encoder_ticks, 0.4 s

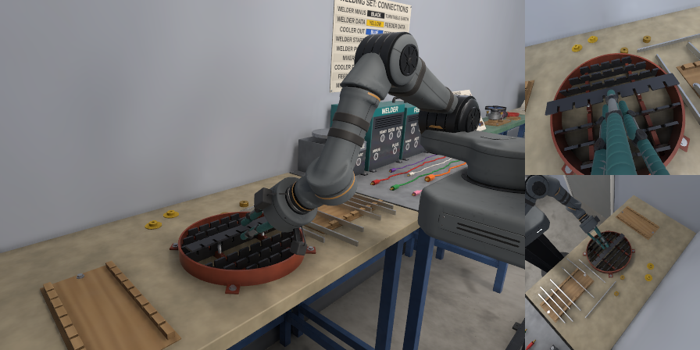R joints 21 -106 57 99 -93 63 103, 472 329 66, 79 0 -61, 31 -86 40, 24. Torso joints 792. Base. Camera -124 810 440, 72 -63 -30, -66 -75 -1
2282,843,2697,3174,986,2768,3215,24,792,0,0,2048

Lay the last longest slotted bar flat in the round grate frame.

2287,855,2709,3164,977,2756,3217,24,792,0,0,2048
